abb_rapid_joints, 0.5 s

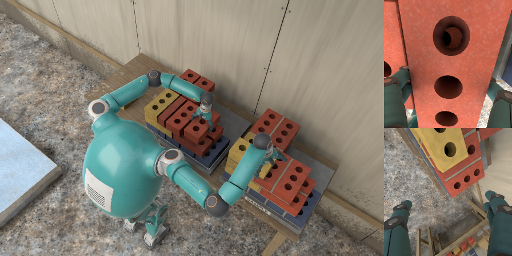R joints 101 134 -60 105 -79 97 -155, 310 -596 466, 26 -26 -93, 85 -39 35, 126, tips 0 -75 146, 12 74 147, -12 74 147. L joints 121 14 -83 70 -78 88 -10, 453 -131 247, 0 7 -100, 0 -100 -7, 96, tips 0 60 146, 12 -53 147, -12 -53 147. Torso joints 437. Base. Camera -493 -709 1704, 49 34 -80, 60 -80 4
T_ROB_R: MoveAbsJ [101.4,133.7,-60.1,104.9,-78.6,97.2,-154.9], vmax, fine, tool0;
T_ROB_R: g_MoveTo 126.1;
T_ROB_R: Set_thumb [0.0,-74.9,145.6];
T_ROB_R: Set_index [11.5,73.6,146.7];
T_ROB_R: Set_middle [-11.5,73.6,146.7];
T_ROB_L: MoveAbsJ [121.3,14.4,-83.1,69.9,-77.7,88.1,-10.1], vmax, fine, tool0;
T_ROB_L: g_MoveTo 96.2;
T_ROB_L: Set_thumb [0.0,60.1,145.6];
T_ROB_L: Set_index [11.5,-53.3,146.9];
T_ROB_L: Set_middle [-11.5,-53.1,146.8];
Set_torso [436.5];
Set_base [0.0,0.0,0.0];

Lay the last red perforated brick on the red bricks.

T_ROB_R: MoveAbsJ [101.5,134.0,-60.2,105.2,-78.5,97.1,-154.8], vmax, fine, tool0;
T_ROB_L: MoveAbsJ [118.9,14.0,-84.3,70.7,-79.2,86.2,-9.9], vmax, fine, tool0;
T_ROB_L: g_MoveTo 81.4;
T_ROB_L: Set_thumb [0.0,20.9,142.7];
T_ROB_L: Set_index [11.5,-22.6,144.0];
T_ROB_L: Set_middle [-11.5,-22.5,143.9];
Set_base [0.0,-0.1,0.0];
